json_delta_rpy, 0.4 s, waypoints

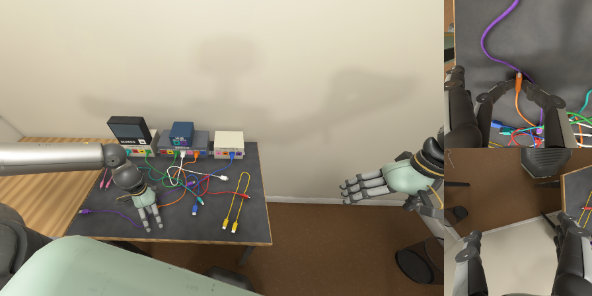R 424 -330 276, 0 0 -100, 0 100 0, 126, tips 0 -75 145, 23 74 147, 0 74 147, -23 74 147. L 331 361 19, 0 -9 -100, 86 51 -4, 4, tips 0 13 144, 23 -92 138, 0 -9 146, -23 -91 138. Base. Camera 130 21 700, 64 17 -75, 25 -97 0

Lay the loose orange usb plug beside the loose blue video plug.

{"right": {"position": {"x": -0.1, "y": -0.3, "z": -0.1}, "index": {"index_x": 0.0, "index_y": -0.1, "index_z": 0.0}, "middle": {"middle_x": 0.0, "middle_y": -0.1, "middle_z": 0.0}, "ring": {"ring_x": 0.0, "ring_y": -0.1, "ring_z": 0.0}}, "left": {"position": {"x": -10.4, "y": -37.9, "z": 16.4}, "rotation": {"roll": -3.8, "pitch": 5.7, "yaw": 11.8}, "grip": 0.00, "thumb": {"thumb_x": 0.0, "thumb_y": -12.8, "thumb_z": -5.4}, "index": {"index_x": 0.0, "index_y": 11.2, "index_z": 6.2}, "middle": {"middle_x": 0.0, "middle_y": 20.6, "middle_z": -10.6}, "ring": {"ring_x": 0.0, "ring_y": 6.4, "ring_z": 3.8}}, "base": {"forward": -0.1, "left": -0.1, "turn_left": 0.0}}
